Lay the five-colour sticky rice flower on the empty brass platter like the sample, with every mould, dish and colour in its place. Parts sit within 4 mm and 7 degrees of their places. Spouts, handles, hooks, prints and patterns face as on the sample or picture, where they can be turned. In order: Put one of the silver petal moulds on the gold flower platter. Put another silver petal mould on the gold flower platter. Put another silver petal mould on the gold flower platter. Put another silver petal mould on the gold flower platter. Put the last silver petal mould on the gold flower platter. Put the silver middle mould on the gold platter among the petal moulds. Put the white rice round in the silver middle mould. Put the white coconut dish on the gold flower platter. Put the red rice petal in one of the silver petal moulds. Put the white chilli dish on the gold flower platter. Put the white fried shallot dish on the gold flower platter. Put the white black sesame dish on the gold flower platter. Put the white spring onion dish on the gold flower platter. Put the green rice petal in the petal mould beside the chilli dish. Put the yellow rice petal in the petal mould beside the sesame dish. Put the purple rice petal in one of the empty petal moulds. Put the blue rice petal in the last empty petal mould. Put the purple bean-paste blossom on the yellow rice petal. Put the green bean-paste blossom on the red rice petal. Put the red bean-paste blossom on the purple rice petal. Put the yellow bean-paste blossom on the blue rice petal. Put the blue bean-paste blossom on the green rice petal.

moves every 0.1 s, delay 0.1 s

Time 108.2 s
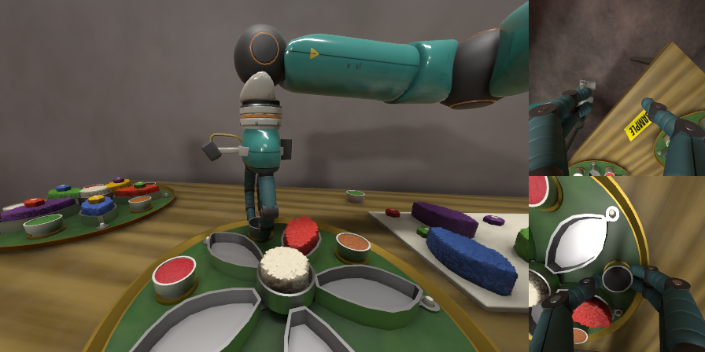C514 R496537311500600500477500597036t500473646i512526647m488526647e570480314 L377505243500600500457500590070t500544645i512457646m488457647e374442168

R500500500t500496500i500504500m500504500
R500497500t500492500i500508500m500509500
R500493500t500490500i500510500m500511500
R500488500
R500478500
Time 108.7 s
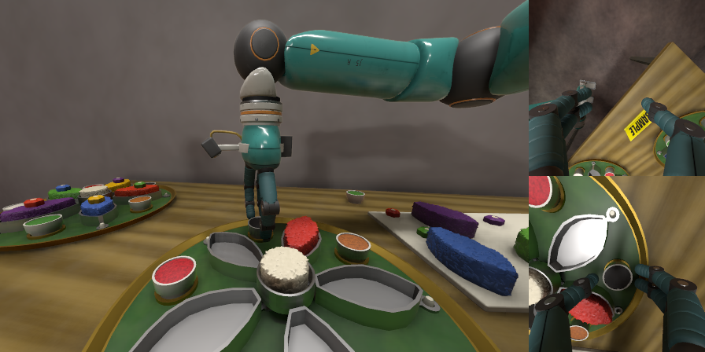C514 R496534311500600500477500597056t500463646i512536647m488536647e570478314 L377505243500600500457500590070t500544645i512457646m488457647e374442168

R500470500
R500466500
R501467499
R500475500
R500485500
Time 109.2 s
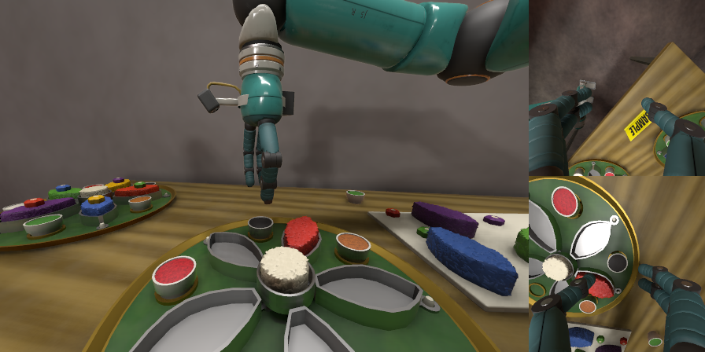C514 R496518311499600500477500597060t500461645i512538647m488538647e570470314 L377505243500600500457500590070t500544645i512457646m488457647e374442168

R500493500
hold
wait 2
B497500495
B489499481
B479497463
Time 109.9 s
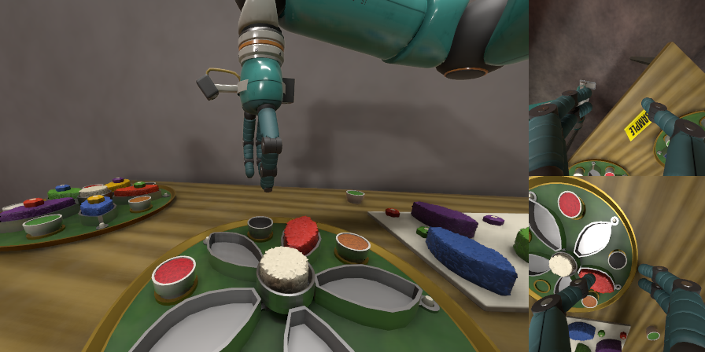C514 R497517311500600500478500598060t500461645i512538647m488538647e572469311 L377505244500600500458500591070t500544645i512457646m488457647e374442169

R502499498500499500500 B471496449
R502499498 B467495443
B469496447
B477497460
B489499480
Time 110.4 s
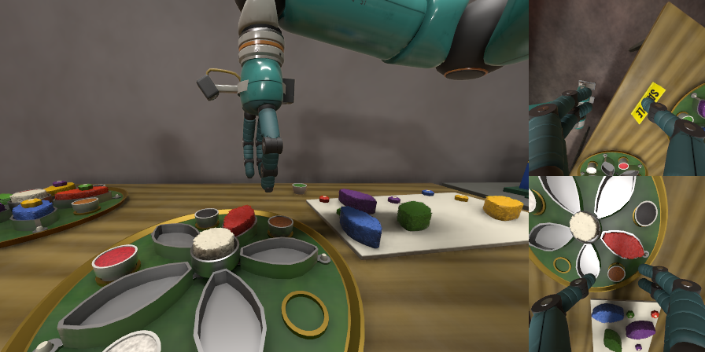C513 R504516312500600500480500598060t500461645i512538647m488538647e579469311 L383505248500600500460500592070t500544645i512457646m488457647e376442175

hold
L498501503500500500500
hold
hold
L501500499
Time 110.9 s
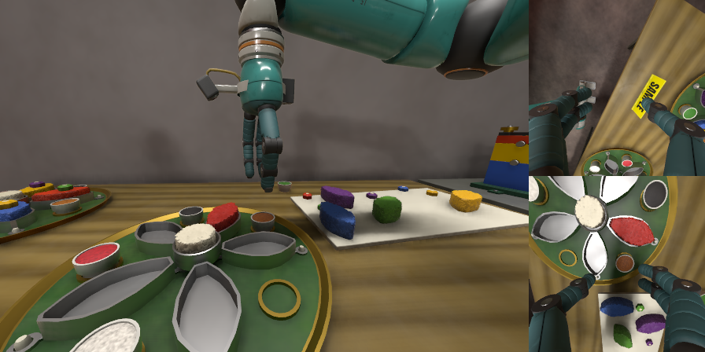C512 R499517314500600500476500597060t500461645i512538647m488538647e573469317 L380505246500600500457500590070t500544645i512457646m488457647e377442171

hold
hold
hold
R502501506500503500500
R504502515500506500500
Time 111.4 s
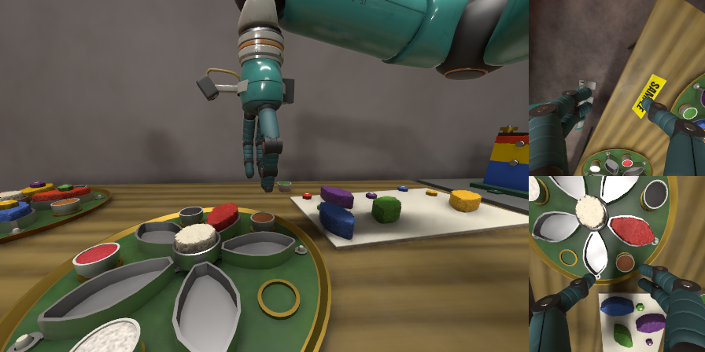C512 R499517315500600500477500597060t500461645i512538647m488538647e573470317 L380506246500600500457500590070t500544645i512457646m488457647e377442171

R508504528500512500500
R511506541500518500500
R514508552500522500500
R515508558500525500500
R516508561500526500500
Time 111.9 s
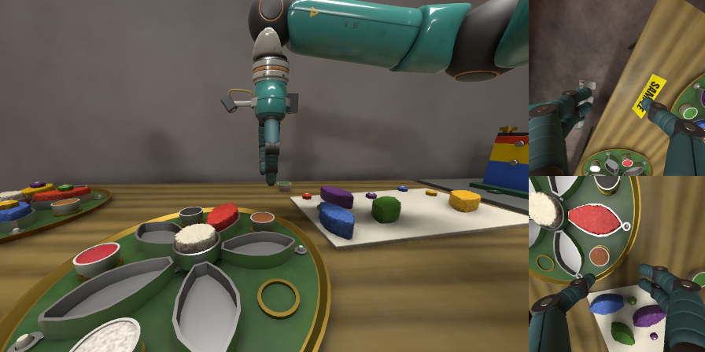C512 R504520335500600499506501600060t500461645i512538647m488538647e576471317 L380506246500600500457500590070t500544645i512457646m488457647e377442171

R516509561500526501500
R516510561501527501500
R516510560501526500500
R513512554500523500500
R510515544501519500500
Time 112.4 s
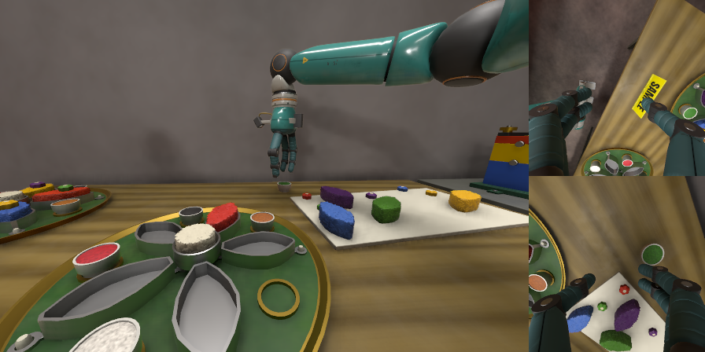C512 R514525367500600499552501585060t500461645i512538647m488538647e567472318 L380505246500600500457500590070t500544645i512457646m488457647e377442171

R506515529501512500500
R503512515501506500500
R500507505
R500503501
hold
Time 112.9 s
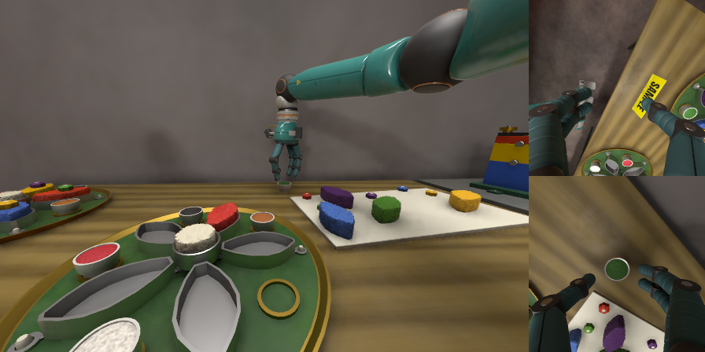C512 R516531378500600499565501576060t500461645i512538647m488538647e561474319 L380506246500600500457500590070t500544645i512457646m488457647e377442171

hold
hold
R499505501t500505500i500495500m500495500
R498509501
R498513501t500505500i500495500m500495500
R499513500t500505500i500495500m500494500
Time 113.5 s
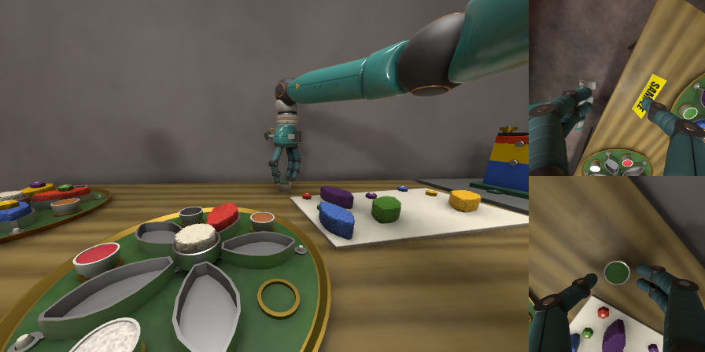C512 R516534378500600500565501576052t500465646i512534647m488534647e561476319 L380506246500600500457500590070t500544645i512457646m488457647e377442172

R500512500t500505500i500495500m500494500
R500508500t500505500i500495500m500494500
R500505500t500505500i500495500m500494500
Rt500505500i500495500m500494500
R500500500500501500500t500505500i500494500m500494500
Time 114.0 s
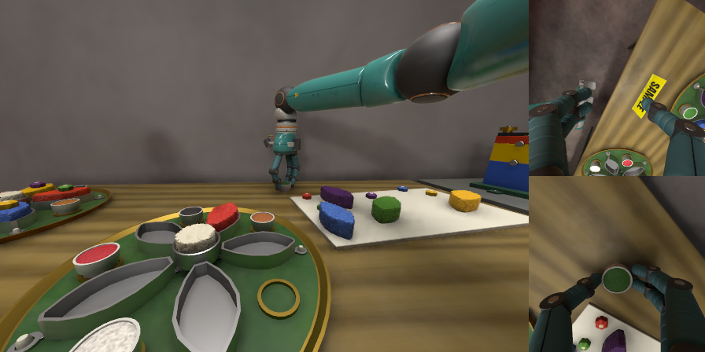C512 R516538378500600500565500576038t500472646i512527647m488527647e560478319 L380506246500600500457500590070t500544645i512457646m488457647e377442171

Rt500501500i500495500m500499500
R500498500i500498500m500499499
R500496500t500505499i500498499m500495499
R500492499t500509498i500496499m500493498
R500486497500501500500t500511497i500494498m500491498
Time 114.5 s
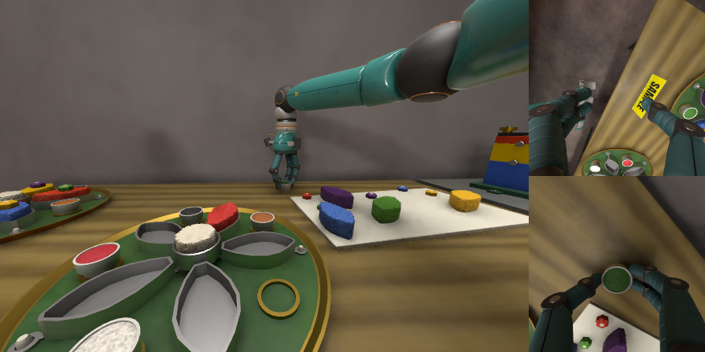C512 R516537378500600500566500575035t500473646i512525647m488525647e561477319 L380506246500600500457500590070t500544645i512457646m488457647e377443171

R499477489500504500500
R497470478500509500500t500510497i500493498
R495474461500516499500
R494483447500522499500
R493493440499525500500
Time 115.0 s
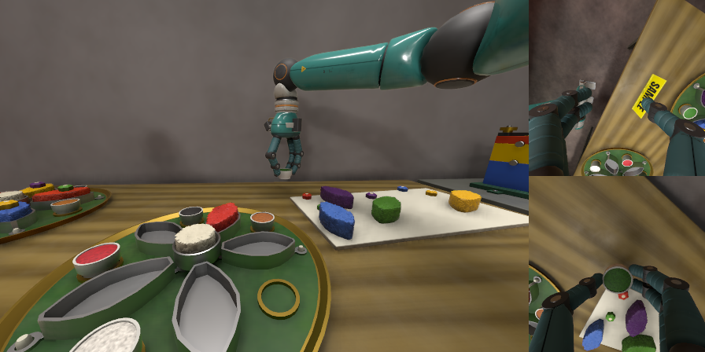C512 R514525362500600501581499559034t500474646i512524647m488525647e573472317 L380506246500600500457500590070t500544645i512457646m488457647e377443171

R493498439499526500500
R492501438499526500500
R492501439499526500500
R492501439499526500500
R492501438499526500500
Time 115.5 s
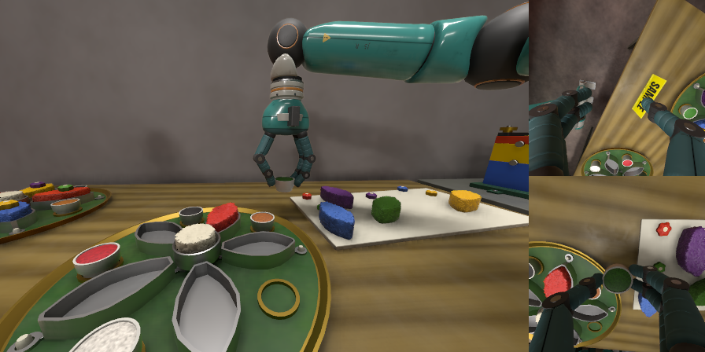C512 R509524330500600501599500515034t500474645i512524647m488525647e582474315 L380506246500600500457500590070t500544645i512457646m488457647e377442171

R492501438499526500500
R491501438499526500500e491501503
R491503439499526500500e484502504
R492507441499526500500e480506505
R493514450499522501500
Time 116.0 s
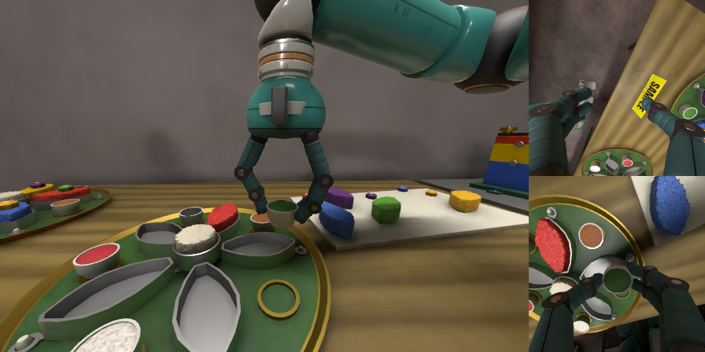C512 R505525297500600501595500469034t500474645i512524647m488525647e576476316 L380506246500600500457500590070t500544645i512457646m488457647e377442171

R494520462499517501500
R496520479499510500500
R498516491499504500500
R500509498
hold
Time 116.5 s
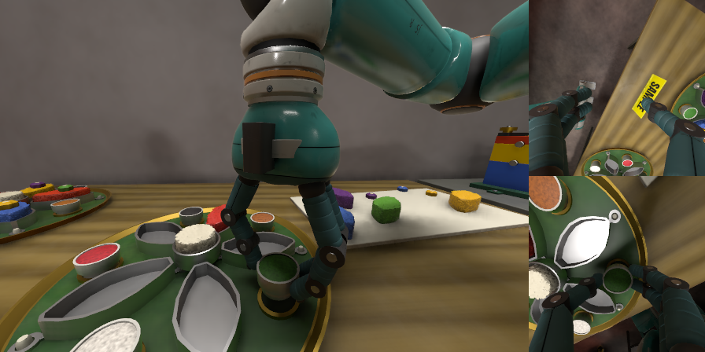C512 R503534286500600500589500453034t500474645i512524647m488525647e571482317 L380506246500600500457500590070t500544645i512457646m488457647e377443171

hold
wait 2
R500502500500501500500
R500505500
R500506500
R500506500
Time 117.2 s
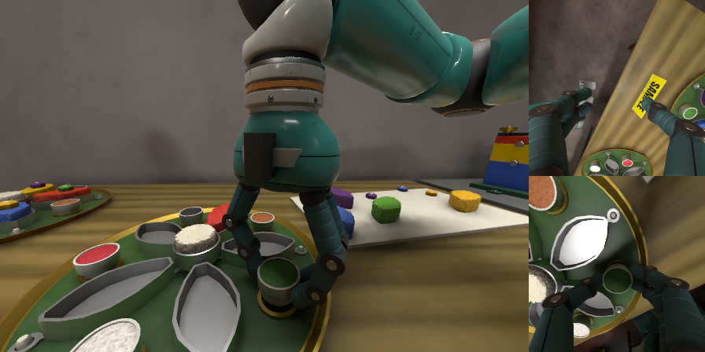C512 R504535286500600500588500453034t500474645i512524647m488525647e571483317 L380506246500600500457500590070t500544645i512457646m488457647e377443171

hold
R500502500
R500501500
hold
hold
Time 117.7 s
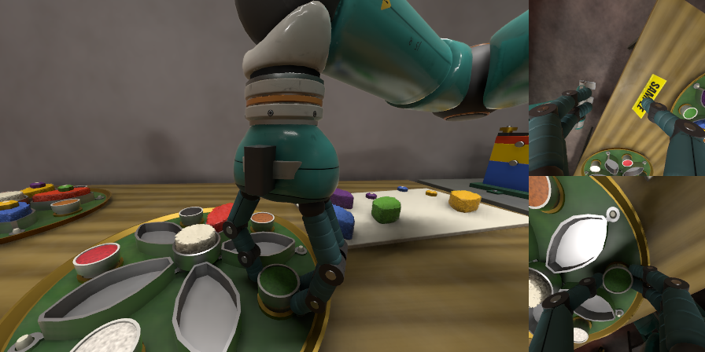C512 R504537286500600500588500453034t500474645i512524647m488525647e572484316 L380506246500600500457500590070t500544645i512457646m488457647e377443171

R500501500t500505499i500496499m500495499
Rt500499500i500499500m500499500
R500501500t500498500i500502500m500502500
Rt500497500i500503500m500503500
R500500500t500497500i500504500m500504500
R500497500t500493500i500508500m500508500
R501491501t500488500i500513500m500512500
R503486503
R512480509500502500500
